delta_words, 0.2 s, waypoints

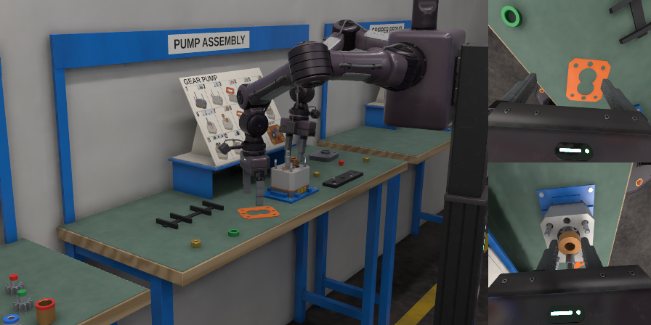R 164 472 1864, -11 98 -14, 79 0 -61, 38. L 28 523 1613, 0 100 -1, -29 1 96, 108. Base. Camera 1444, 0 26 97, 100 -1 0

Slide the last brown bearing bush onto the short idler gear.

R away 1 close 16 L up 1 away 2 B500500500
